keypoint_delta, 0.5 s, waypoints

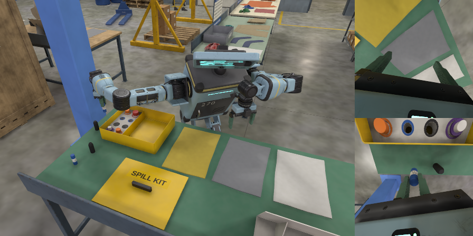R -508 845 1320, 0 100 2, -15 2 -99, 22. L 324 748 962, 0 100 0, 96 0 29, 110. Base. Camera 996, -1 59 81, 100 1 0

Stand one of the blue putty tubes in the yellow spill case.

R594473481500500493502500505 L500500500 B500500500
